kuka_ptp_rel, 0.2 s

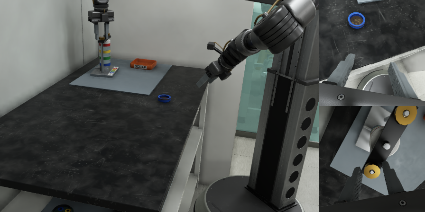R joints 90 55 -126 57 -59 19 5, 516 -623 981, 0 0 -100, -100 -3 0, 37. L joints 60 9 -122 111 -9 -46 -104, 298 -92 895, 16 -63 -76, -97 -26 0, 62. Torso joints 899. Base. Camera 1145 935 1348, -49 -78 -39, -86 51 4

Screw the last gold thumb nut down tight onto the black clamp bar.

R: PTP_REL {A1 0.12, A2 0.01, A3 -0.60, A4 0.24, A5 0.48, A6 0.15, A7 -22.23}
L: PTP_REL {A1 -0.25, A2 0.01, A3 -0.15, A4 -0.27, A5 0.40, A6 0.09, A7 -0.43}
SET_torso({t1 2.2})
